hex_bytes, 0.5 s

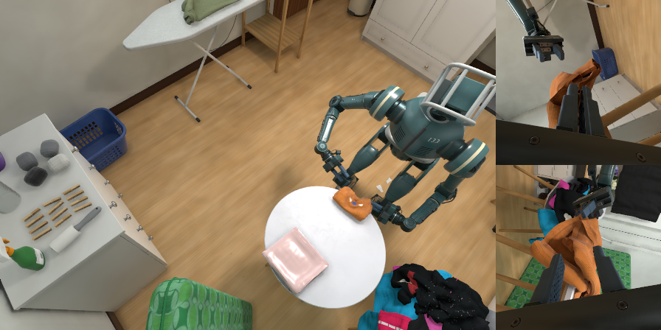R 566 1425 688, 57 19 -80, 43 -90 10, 37. L 695 1456 546, -77 15 61, -26 81 -52, 4. Base. Camera 2134, 2 88 47, 100 -2 0

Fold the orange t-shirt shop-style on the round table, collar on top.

7FA8177EC80A804832A95800800800800800800FFF800800800
